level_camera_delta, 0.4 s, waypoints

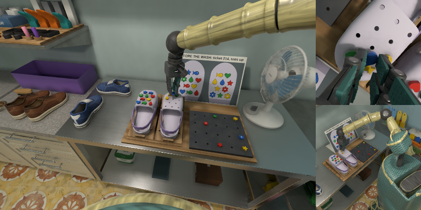R 75 425 591, 0 100 0, -96 0 -26, 16. Base. Camera 614, 0 67 74, 100 0 0

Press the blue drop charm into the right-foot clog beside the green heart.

R500519493500500500494 B500500500
